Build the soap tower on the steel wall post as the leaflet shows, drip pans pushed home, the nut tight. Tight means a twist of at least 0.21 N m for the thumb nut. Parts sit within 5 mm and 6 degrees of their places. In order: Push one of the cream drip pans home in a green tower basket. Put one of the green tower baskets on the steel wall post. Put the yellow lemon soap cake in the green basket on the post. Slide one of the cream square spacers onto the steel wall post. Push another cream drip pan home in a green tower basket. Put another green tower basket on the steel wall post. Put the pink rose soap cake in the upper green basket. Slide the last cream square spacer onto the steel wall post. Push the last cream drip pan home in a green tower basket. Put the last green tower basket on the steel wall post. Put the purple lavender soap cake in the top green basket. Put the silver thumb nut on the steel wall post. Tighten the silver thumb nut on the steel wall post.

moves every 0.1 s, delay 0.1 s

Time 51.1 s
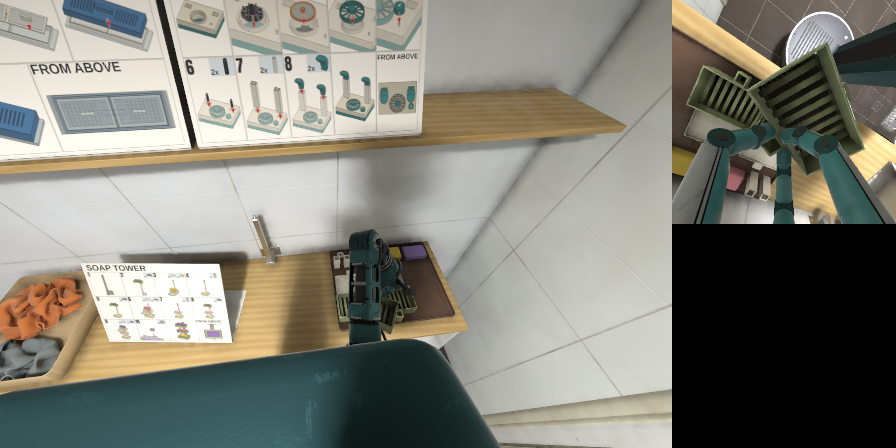C549 R535678331495599484402492484013t500480651i504502651m482510651e519639274 E583549

Ri486489490m526480481 B494500501
Ri486489490m526480480 B499500504
Ri486489489m526480480 B501500511
Ri486489489m526480480 B500500520
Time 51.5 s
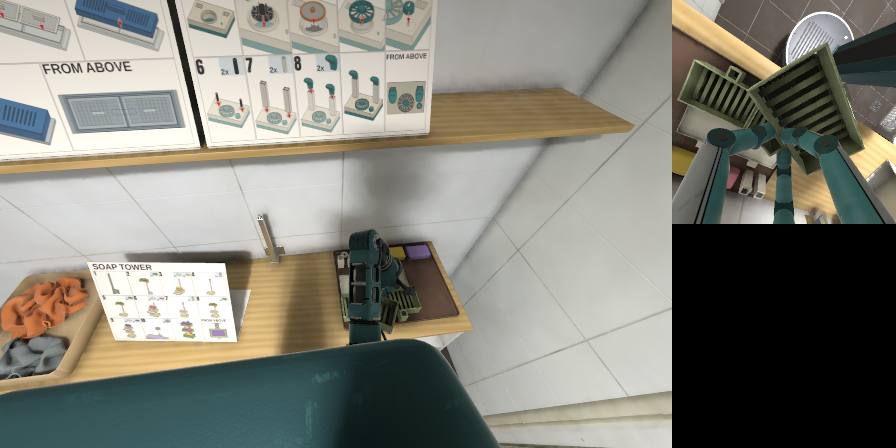C549 R535678331494599484402492484013t500480651i504502651m482510651e517639274 E583549

Ri486489489m526480480 B500500529
R497499500i486489490m526480480 B500500536
Ri486489490m526480480 B500500543
Ri486489490m526480480 B500500550
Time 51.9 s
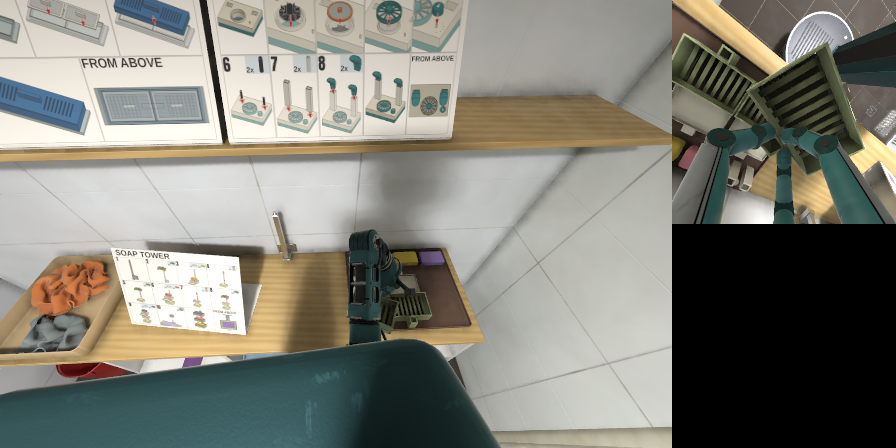C549 R534678331494599484402492484013t500480651i504502651m482510651e517639274 E583549

Ri486489489m526480480 B500500558
R500500500499499500500i486489489m526480480 B500500563
Ri486489490m526480480 B500500568
R499500501500500500500i486489490m526480480 B500500573
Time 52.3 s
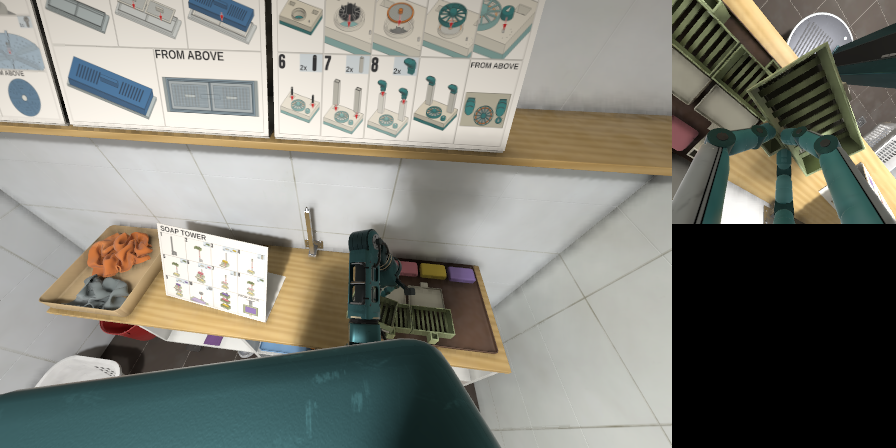C549 R534678331494598484402492484013t500480651i504502651m482510651e517639274 E583549

Ri486489490m526480480 B500500577
R500499500i486489490m526480480 B500500581
R500499499i486489490m526480480 B500500583
Ri486489490m526480480 B500500585
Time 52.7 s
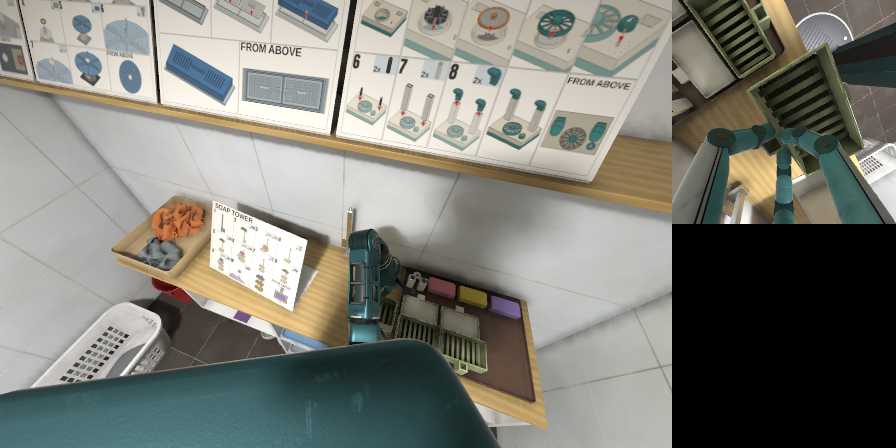C549 R534679331494598484402492484013t500480651i504502651m482510651e517639274 E583549

Ri486489490m526480480 B500500585
Rt500524485i486489490m526480480 B500500585
Ri486489490m526480480 B500500585
Ri486489490m526480480 B500500583
